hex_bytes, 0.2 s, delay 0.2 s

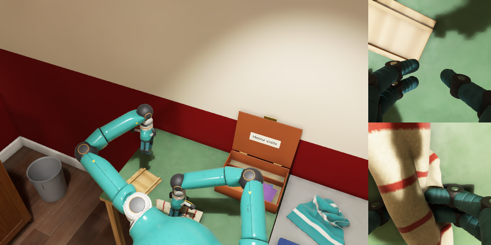R -19 1334 860, 0 100 -1, -52 -1 -86, 21, tips 0 -32 130, 12 3 129, -12 10 130. L -166 1161 1111, 1 100 1, 27 -1 96, 25, tips 0 21 145, 12 -20 146, -12 -21 146. Base. Camera 1336, 0 66 75, 100 0 0

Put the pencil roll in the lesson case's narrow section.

800800800800800800F878008187FB800800800800800800800800800800800800CDC800800800800800800800800800800800800
